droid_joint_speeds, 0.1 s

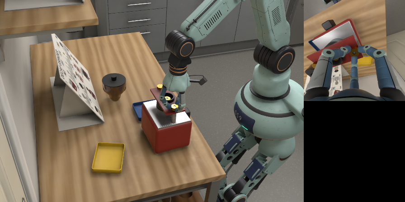R joints -7 11 107 -2 53 -25, 427 55 218, 0 -1 -100, 83 56 0, 20, tips 0 -18 146, 15 9 146, -16 9 146. Torso joints 262. Base. Camera 895 928 1002, -31 -73 -61, -92 38 2

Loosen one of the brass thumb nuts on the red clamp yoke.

[0.02, 0.00, -0.01, 0.05, 0.00, -2.24, 0.96, 0.000, 0.000, 0.000, 0.000, 0.000, 0.000, 0.000, 0.000, 0.000, 0.000, 0.000, 0.000, 0.00]
